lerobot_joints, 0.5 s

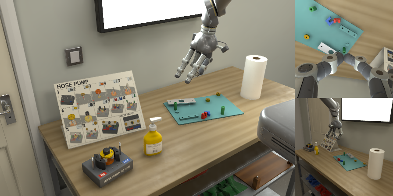R joints -15 27 -17 108 4 45 -131, 617 25 1077, 15 5 -99, -30 95 0, 0, tips 0 -12 175, 30 115 165, 0 10 177, -30 108 170. Torso joints 877. Base. Camera -308 716 1535, 80 -38 -46, -44 -90 -1
{"j1.pos": -15.4, "j2.pos": 26.8, "j3.pos": -17.1, "j4.pos": 107.7, "j5.pos": 4.4, "j6.pos": 45.5, "j7.pos": -130.8, "grip.pos": 0, "thumb_x.pos": 0.0, "thumb_y.pos": -12.2, "thumb_z.pos": 175.4, "index_x.pos": 30.3, "index_y.pos": 115.1, "index_z.pos": 165.1, "middle_x.pos": 0.0, "middle_y.pos": 9.7, "middle_z.pos": 177.1, "ring_x.pos": -30.3, "ring_y.pos": 108.0, "ring_z.pos": 170.3, "t1.pos": 876.5, "forward.pos": 0.0, "left.pos": 0.0, "turn_left.pos": 0.0}

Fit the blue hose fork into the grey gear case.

{"j1.pos": -13.6, "j2.pos": 28.8, "j3.pos": -17.9, "j4.pos": 115.5, "j5.pos": 16.6, "j6.pos": 27.4, "j7.pos": -118.9, "grip.pos": 26, "thumb_x.pos": 0.0, "thumb_y.pos": -32.7, "thumb_z.pos": 175.5, "index_x.pos": 30.3, "index_y.pos": 125.1, "index_z.pos": 156.8, "middle_x.pos": 0.0, "middle_y.pos": 30.3, "middle_z.pos": 178.3, "ring_x.pos": -30.3, "ring_y.pos": 119.1, "ring_z.pos": 161.5, "t1.pos": 876.5, "forward.pos": 0.0, "left.pos": 0.0, "turn_left.pos": 0.0}
